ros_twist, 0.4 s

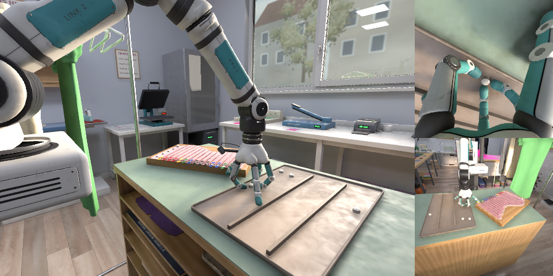R 598 -111 4, -1 0 -100, 92 -40 -1, 27, tips 0 -22 132, 114 -31 130, 13 17 132, -12 17 132, -115 -38 127. Base. Camera 108 -492 299, 62 75 -21, 77 -64 -2

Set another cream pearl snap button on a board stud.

twist: {linear: {x: 0.001, y: 0.000, z: -0.002}, angular: {x: 0.00, y: 0.00, z: 0.00}}
gripper: {position: 0.018}
thumb: {thumb_x: 0.000, thumb_y: 0.013, thumb_z: 0.002}
index: {index_x: -0.040, index_y: -0.023, index_z: 0.036}
middle: {middle_x: -0.005, middle_y: -0.009, middle_z: 0.002}
ring: {ring_x: 0.007, ring_y: -0.008, ring_z: 0.001}
little: {little_x: 0.006, little_y: 0.002, little_z: 0.006}
cmd_vel: {linear: {x: 0.000, y: 0.000}, angular: {z: 0.000}}
